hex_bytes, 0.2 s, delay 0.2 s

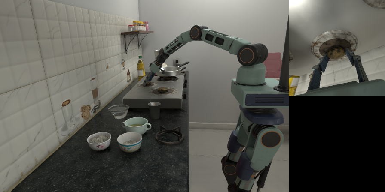R -2 382 1633, -51 82 25, -45 -1 -89, 68. Base. Camera 501, -2 29 96, 100 6 0

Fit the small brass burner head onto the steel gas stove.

7EB8017E280080080068B800800800
